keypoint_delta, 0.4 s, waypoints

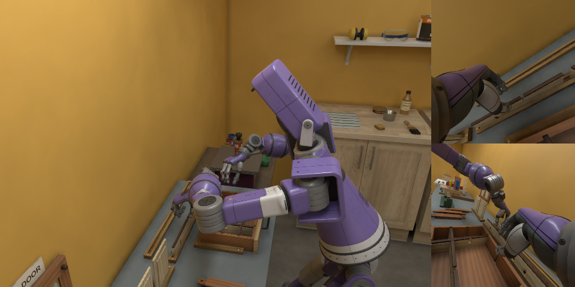R 56 834 1384, -20 85 -48, -77 -44 -46, 28, tips 15 25 124, 24 68 125, 6 68 125, -10 40 66. L -140 900 1232, 0 100 2, 98 1 -22, 28, tips 15 -25 125, 24 -68 125, 6 -68 125, -10 -40 66. Base. Camera 1005, -1 42 91, 100 1 0

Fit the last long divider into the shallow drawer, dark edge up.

R533495610443458448442455497t500500500i500500501m501500500r500500500 L501508503494499497503499496t500500500i500500500r500500499 B500500500
